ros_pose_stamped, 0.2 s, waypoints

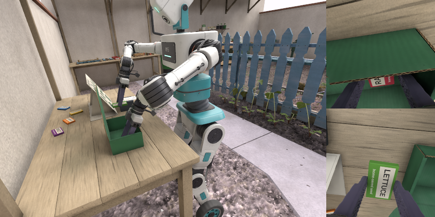R 435 -172 141, 34 2 -94, -6 100 0, 55. L 451 91 22, 51 3 -86, -6 100 0, 69. Base. Camera 452 855 510, -26 -88 -40, -95 32 -8
right_pose: {position: {x: 0.4353, y: -0.1724, z: 0.1413}, orientation: {x: -0.028, y: 0.985, z: 0.005, w: 0.172}}
right_gripper: {position: 0.0550}
left_pose: {position: {x: 0.4514, y: 0.0912, z: 0.0221}, orientation: {x: -0.026, y: 0.964, z: 0.009, w: 0.265}}
left_gripper: {position: 0.0689}
base: {forward: 0.0000, left: 0.0000, turn_left: 0.000}

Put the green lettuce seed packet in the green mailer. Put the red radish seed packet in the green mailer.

right_pose: {position: {x: 0.4352, y: -0.1726, z: 0.1413}, orientation: {x: -0.028, y: 0.985, z: 0.005, w: 0.172}}
right_gripper: {position: 0.0515}
left_pose: {position: {x: 0.4514, y: 0.0912, z: 0.0681}, orientation: {x: -0.026, y: 0.964, z: 0.009, w: 0.265}}
base: {forward: -0.0001, left: 0.0000, turn_left: 0.000}
